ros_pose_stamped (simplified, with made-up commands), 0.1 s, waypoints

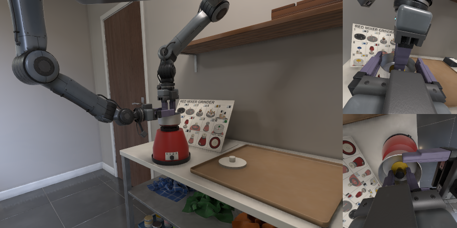R 405 -115 224, 0 0 -100, -69 73 0, 34. L 393 -100 242, 60 -80 1, -80 -60 0, 94. Base. Camera -559 -178 365, 99 5 -14, 5 -100 -5
right_pose: {position: {x: 0.4045, y: -0.1153, z: 0.2244}, orientation: {x: -0.369, y: 0.929, z: -0.001, w: 0.002}}
right_gripper: {position: 0.0342}
left_pose: {position: {x: 0.3927, y: -0.1002, z: 0.2421}, orientation: {x: 0.629, y: -0.316, z: 0.635, w: 0.319}}
left_gripper: {position: 0.0940}
base: {forward: 0.0000, left: 0.0000, turn_left: 0.000}

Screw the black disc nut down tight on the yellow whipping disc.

right_pose: {position: {x: 0.4042, y: -0.1155, z: 0.2249}, orientation: {x: -0.367, y: 0.930, z: -0.001, w: 0.002}}
right_gripper: {position: 0.0192}
left_pose: {position: {x: 0.3923, y: -0.0999, z: 0.2400}, orientation: {x: 0.632, y: -0.316, z: 0.632, w: 0.318}}
base: {forward: -0.0002, left: -0.0003, turn_left: 0.000}
